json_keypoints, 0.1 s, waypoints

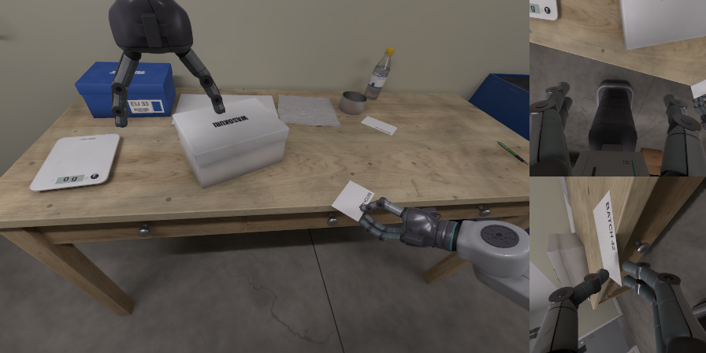R 432 -419 10, 77 39 -50, -45 -21 -87, 18, tips 0 -21 145, 12 15 146, -12 15 146. L 565 -9 277, 0 0 -100, 0 -100 0, 126, tips 0 75 145, 12 -74 147, -12 -74 147. Camera 207 -32 469, 65 -27 -71, -32 -95 7
{"right": {"points": [339.1, -465.9, 69.8, 440.5, -414.6, 26.7, 423.2, -422.6, -6.5], "thumb": [0.0, -20.8, 145.2], "index": [11.5, 14.5, 146.3], "middle": [-11.5, 14.5, 146.3]}, "left": {"points": [565.5, -9.6, 396.9, 565.2, -82.5, 276.8, 565.1, 63.6, 277.0], "thumb": [0.0, 75.1, 145.4], "index": [11.5, -74.0, 146.6], "middle": [-11.5, -74.0, 146.6]}}

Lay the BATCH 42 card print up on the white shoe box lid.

{"right": {"points": [338.5, -466.5, 63.3, 440.3, -413.5, 24.0, 425.9, -420.6, -7.1], "thumb": [0.0, -17.7, 144.3], "index": [11.5, 13.8, 145.6], "middle": [-11.5, 13.8, 145.6]}, "left": {"points": [565.3, -9.8, 396.6, 565.1, -82.7, 276.6, 565.1, 63.4, 276.7]}}
